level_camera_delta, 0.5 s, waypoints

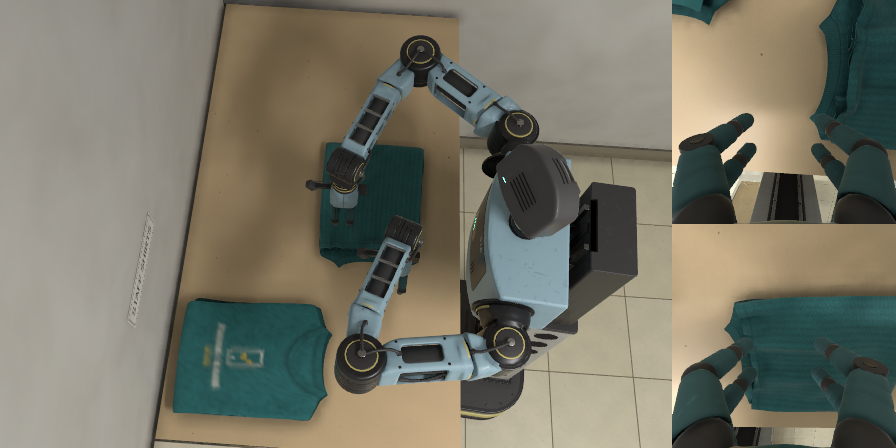R 40 1537 684, 1 100 -2, 7 2 100, 63, tips 18 -39 131, 19 39 131, -19 39 131, -19 -39 131. L 158 1537 510, -1 100 -7, 7 7 99, 62, tips 19 39 131, 19 -39 131, -19 -39 131, -19 39 131. Base. Camera 1651, 1 92 38, 100 -1 0

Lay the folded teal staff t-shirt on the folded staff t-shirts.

R469523423502500501499t500501500i500500500m500500500r500500500 L541524584508500499500t500500500i500500500r500500500 B500500500
